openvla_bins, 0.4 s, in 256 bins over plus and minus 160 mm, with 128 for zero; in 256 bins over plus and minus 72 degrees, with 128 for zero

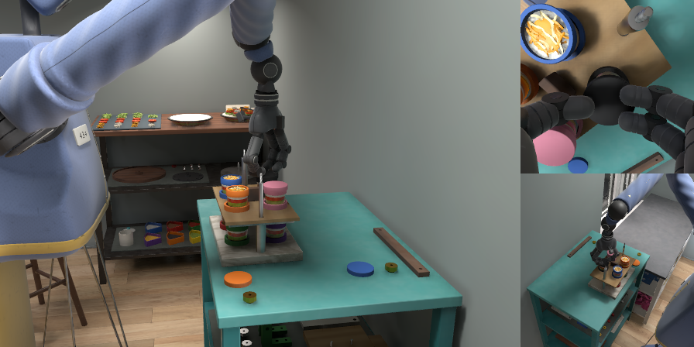R 15 0 1339, 0 96 28, 56 -23 80, 24, tips 0 -25 156, 15 22 158, -15 23 158. Base. Camera 530, 0 -96 -27

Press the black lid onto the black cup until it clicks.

129 113 123 128 128 128 67 128 124 130 128 134 130 128 133 130 128 128 128
